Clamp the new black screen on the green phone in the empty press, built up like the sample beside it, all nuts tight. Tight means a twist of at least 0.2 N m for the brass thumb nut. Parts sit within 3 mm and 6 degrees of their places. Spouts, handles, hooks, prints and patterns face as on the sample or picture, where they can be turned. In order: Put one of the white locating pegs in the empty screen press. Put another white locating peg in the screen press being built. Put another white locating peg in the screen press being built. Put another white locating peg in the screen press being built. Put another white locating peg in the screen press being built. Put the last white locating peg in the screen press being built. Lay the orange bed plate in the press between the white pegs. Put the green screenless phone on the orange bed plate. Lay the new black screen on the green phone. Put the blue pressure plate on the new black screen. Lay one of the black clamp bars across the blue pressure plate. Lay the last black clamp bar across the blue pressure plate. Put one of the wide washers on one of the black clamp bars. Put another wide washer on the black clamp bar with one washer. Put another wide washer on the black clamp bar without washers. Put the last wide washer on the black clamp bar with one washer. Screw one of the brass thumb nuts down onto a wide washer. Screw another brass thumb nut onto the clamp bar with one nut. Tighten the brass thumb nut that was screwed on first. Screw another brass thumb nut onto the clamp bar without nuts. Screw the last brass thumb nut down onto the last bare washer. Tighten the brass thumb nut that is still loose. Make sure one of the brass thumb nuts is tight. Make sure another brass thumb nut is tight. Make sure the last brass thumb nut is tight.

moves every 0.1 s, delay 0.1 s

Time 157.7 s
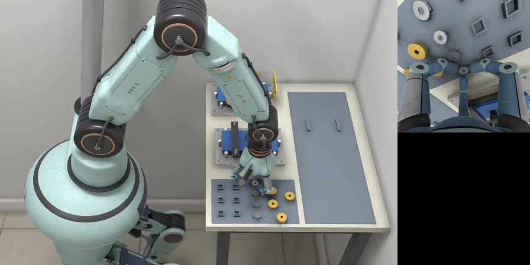C549 R539799458500600500449500586025t500480632i518510633m482510632e493662460

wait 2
Rt500505500i496498500m504498500
hold
Rt500504500i496498500m504498500
Rt500504500i496497500m504497500
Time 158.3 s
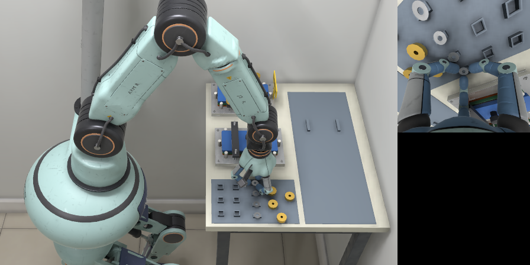C549 R539799458500600500449500586019t500483632i515509633m485509632e493662460

Ri496497500m504497500
Rt500504500i500500499m504497500
Rt500500499i498499498m501499499
Rt500501498i495497496m503498497
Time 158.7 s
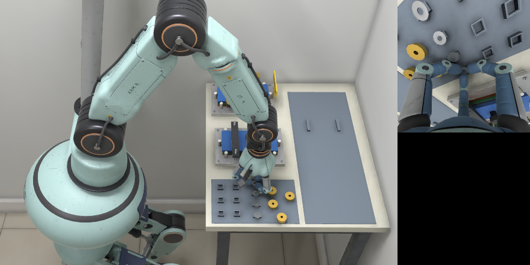C549 R539799458500600500449500586013t500486633i513508634m488507633e493662460

Rt500502498i494497497m504498497
Rm504498497
Ri494497497m505497497
Rt500503498i493496496m505497496
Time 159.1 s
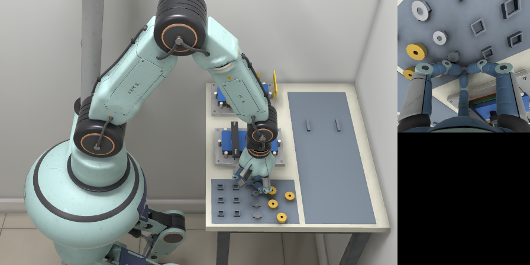C549 R539799458500600500449500586012t500487632i513507632m488507632e493662460

Rm506496496
R501496500t500504497i492496495m506496495
R501488500
R499477505t500503498i493497496m505497496
R495469513t500502499i494497497m504498497
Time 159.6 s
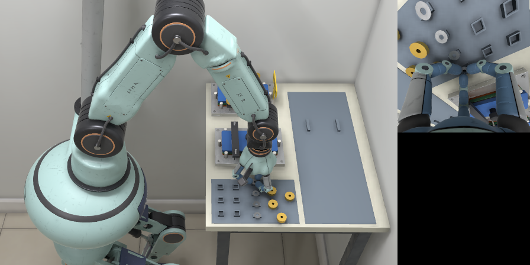C549 R539797458501600500449500586012t500487632i513507632m488506632e491661460

R492468524
R489475537t500503498m505498497
R488484546i494497496
R487492549t500504497i493496495m506497496
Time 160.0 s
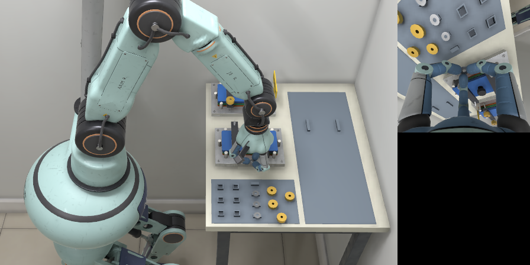C549 R536784468501600500450501586012t500487632i513507633m488506632e479655463

R486498550m507497496
R485500550
R486502547i492496495
R489504541
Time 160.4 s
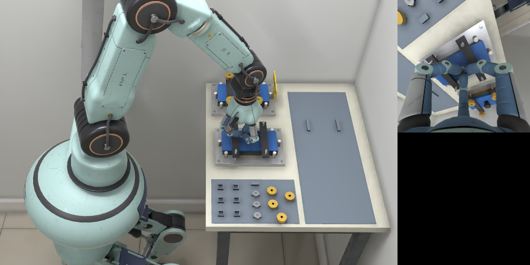C549 R530782489501600499449501586012t500487632i513507633m488506632e476654467

R492506531
R495508517
R498507507i493497496m505498497
Rt500503498i494497496m504498497
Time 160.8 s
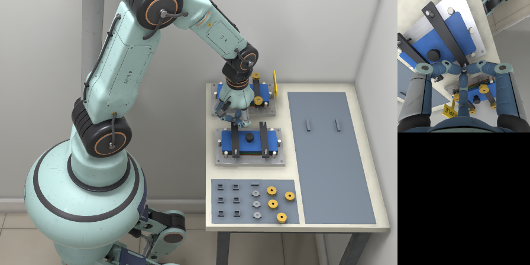C549 R527784503501600499449501586012t500487632i513507633m488506632e479655472

hold
hold
hold
hold
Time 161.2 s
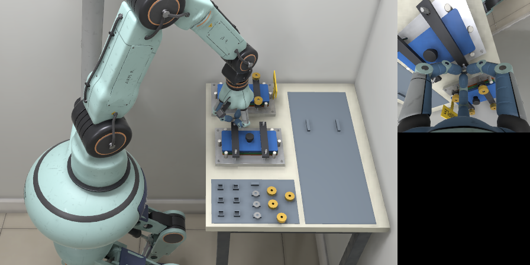C549 R527785503500600500449500586012t500487632i513507633m488506632e479656472

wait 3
R501501500
R501502500
R501504500
R500504500
R500504500
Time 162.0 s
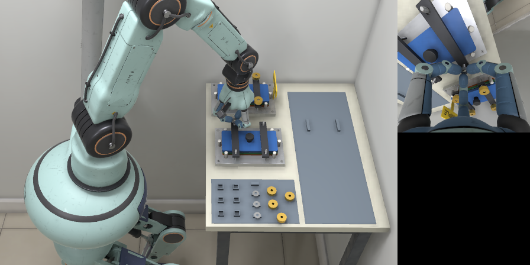C549 R527786503500600500449500586012t500487632i513507633m488506632e480656473

R500505500
R500505500
R500505500
R500505500
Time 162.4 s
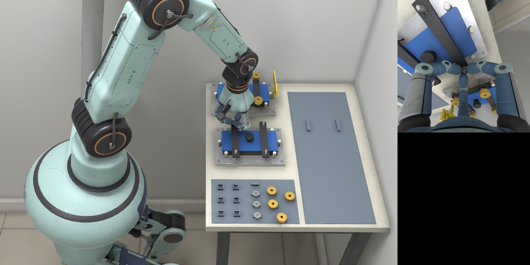C549 R527788503500600500449500586012t500487632i513507633m488506632e481657473

R500504500
hold
hold
hold
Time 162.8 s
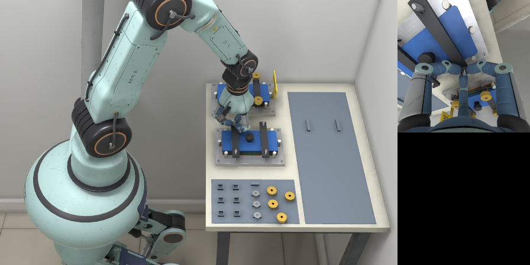C549 R527790503500600500449500586012t500487632i513507633m488506632e483657474

Rt500501499i497498498m502499499
R500500500500499500500t500500501i499500500m501500500
Rt500498500i502501500m498501500
R500498500500499500500t500496500i504502500m496502500
R500492500t500494500i506504500m494504500
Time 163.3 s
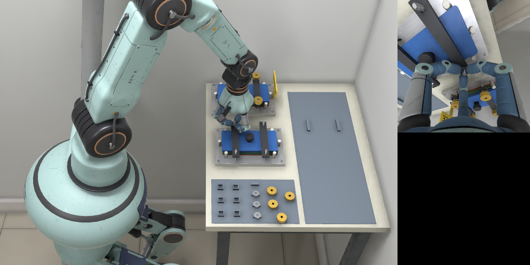C549 R527790503500600500449500586012t500486632i513507633m488506633e483657474

R500486499t500495500i504503500
R501484492
R504487482499500500500
R507492468
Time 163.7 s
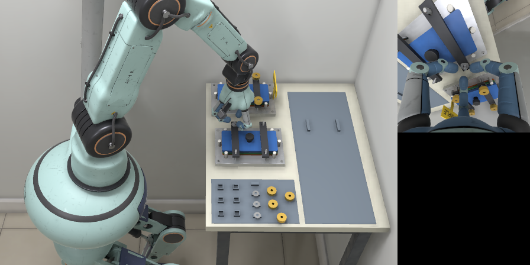C549 R527785502501600500448500585025t500480632i518510633m483510633e479655472

R510496457499500499500
R511498451498501499500
R512499450498501499500
R512500449497500498500
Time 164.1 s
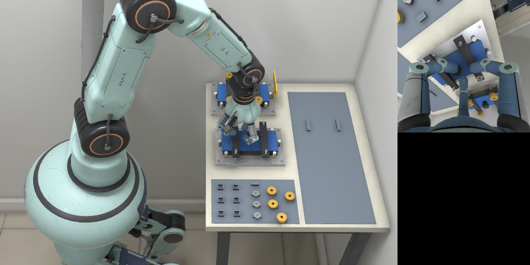C549 R531782485501600499449502586025t500480632i518511633m482510633e476654466

R512501450497500498500
R511502449497501499500
R511505450
R510514460498500499500
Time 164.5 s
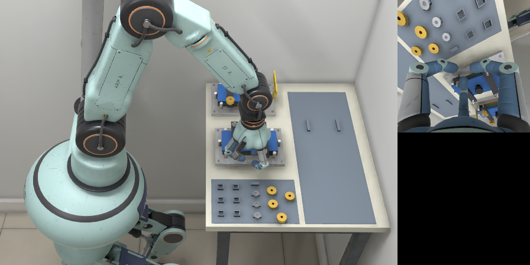C549 R536782465503600497449505586025t500480632i518511633m482510633e477654462

R507523471498500499500
R504525484
R502521494
R500512499
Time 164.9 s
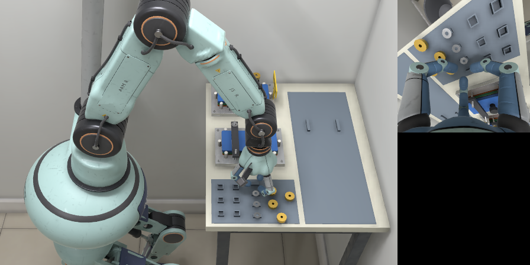C549 R539789450504600495450506586025t500480632i518511633m482510633e485658459

hold
hold
hold
hold
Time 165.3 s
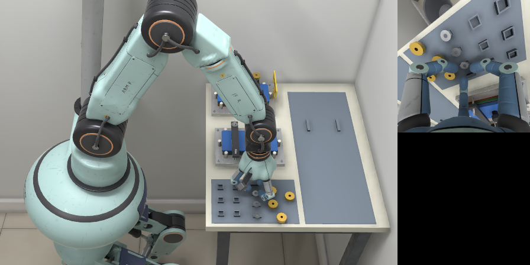C549 R539794449504600494450507586025t500480632i518511633m482510633e488659458

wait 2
R500507500
R500514501
R501514501
R500510500
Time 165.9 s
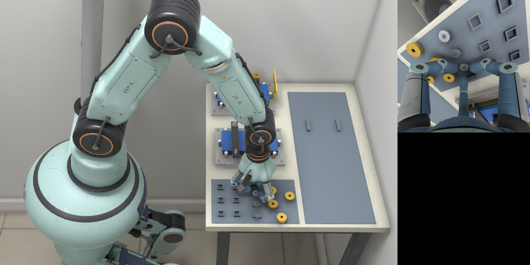C549 R539797449504600494450507586025t500480632i518511633m482510633e490661458

R500506500
hold
hold
hold
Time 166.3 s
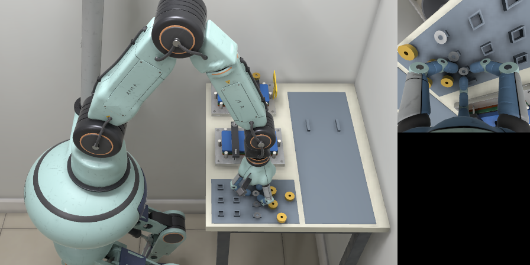C549 R539800449504600494450507586025t500480632i518511633m482510633e492662458

Rt500505501i496497500m504498500
hold
Rt500505500i495497500m505498500
Rt500504500i495498500m505497500
Rt500504500i499500500m504497500
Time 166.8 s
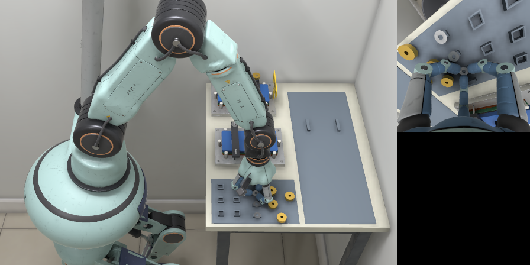C549 R539800449504600494450507586016t500485633i514508633m486508633e492662458

Rt500504500m504497500
Rt500500499i496498498m502499498
R500501500t500502497i493496496m504497496
hold
hold
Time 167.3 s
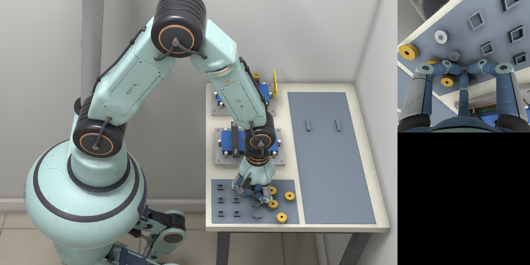C549 R539799449504600494450507586012t500487632i514508633m489507632e492662458

Rt500503498
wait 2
R501493500
R500484501
R498473505
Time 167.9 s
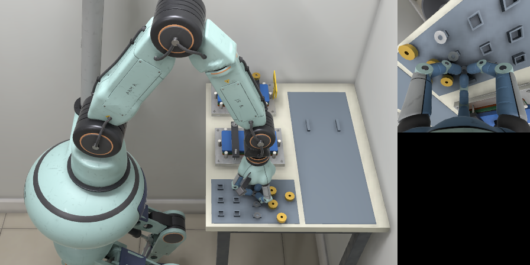C549 R539798449504600494450507586011t500486632i513507633m489507632e491661458

R495467511501500500500i496497496m502498498
R490469521502500501500
R486477531502500502500i496497497
R483488539502500502500
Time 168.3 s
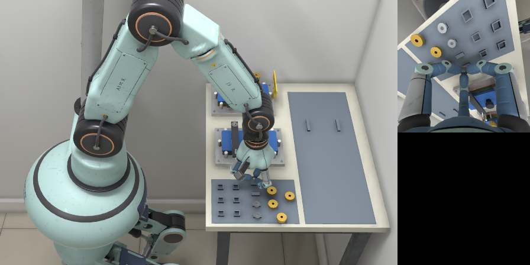C549 R538787453504600495450506586011t500486632i512507632m489507632e480655460

R481496542503500502500
R483501538503500502500
R486504531
R491507520502500501500
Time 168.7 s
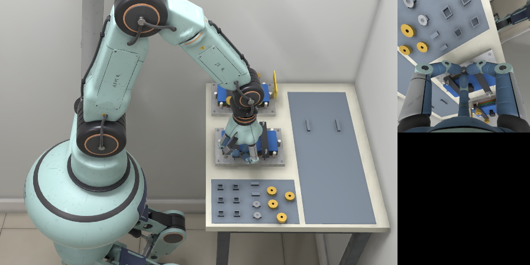C549 R529783471501600498450502586011t500486632i512507632m489507632e473653463

R496508510m502497499
R499506503
hold
Ri497497498
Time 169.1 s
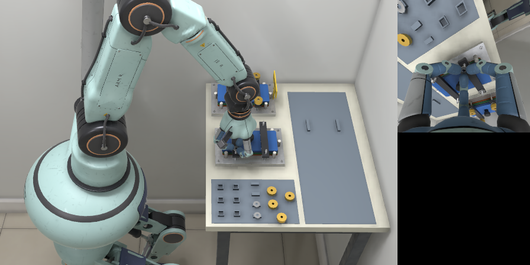C549 R527785477501600500450501586011t500486632i512507632m489507632e475653464

hold
hold
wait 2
R499500501
hold
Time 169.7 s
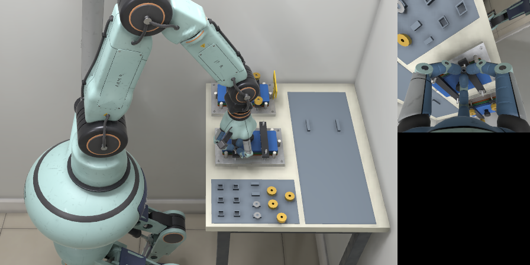C549 R527785477501600500450500586011t500486632i512507632m489507632e475653464

R499501501
R500503501
R500505501
R500505500
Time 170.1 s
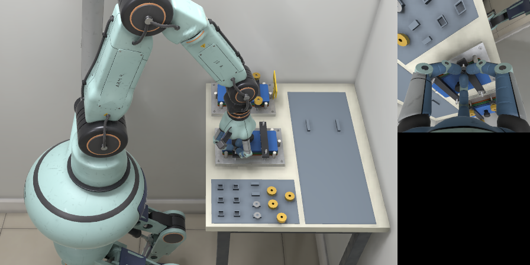C549 R527786477501600500450500586011t500486632i512507632m489507632e475654465

R500505500
R500505500
R500504500
R500504500
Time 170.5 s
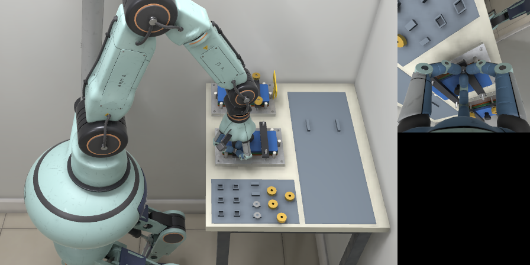C549 R526788477500600500450500586011t500486632i512507632m489507632e477654465

R500504500
hold
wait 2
Rt500502498i499499499m501498499
R500500500500499500500t500499500i499500500m501500500
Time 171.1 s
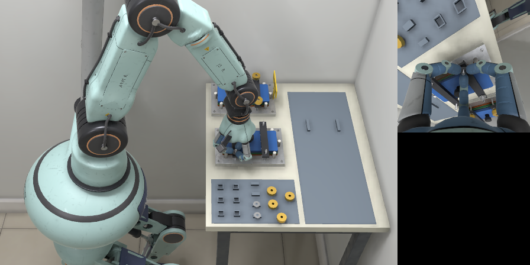C549 R526790477501600500450500586011t500486632i512507632m489507632e479655465

Rt500498500i502501500m498501500
R500499500500499500500t500496500i504502500m496502500
R500492500t500494500i506503500m493504500
R501486499i504503500
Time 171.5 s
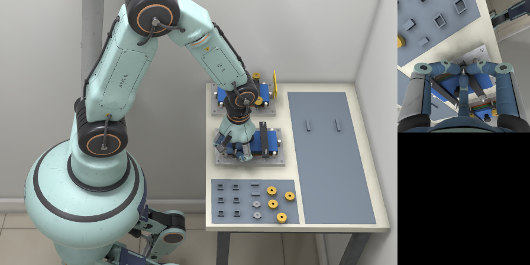C549 R526790477501600500449500586013t500485632i513507632m488507632e478655465

R503487492
R506491482501500500500
R511495468502500499500
R515497455502500499500
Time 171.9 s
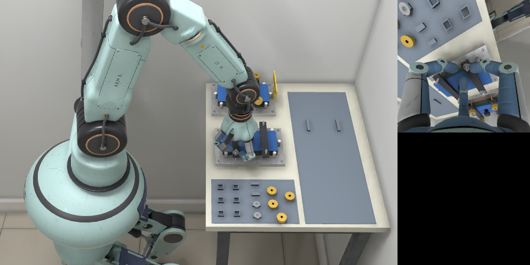C549 R528784474501600501448500586025t500479632i518510632m482510632e474653464

R517500449502501498500
R518503448502501498500
R517511452502501499500
R514518459501501499500
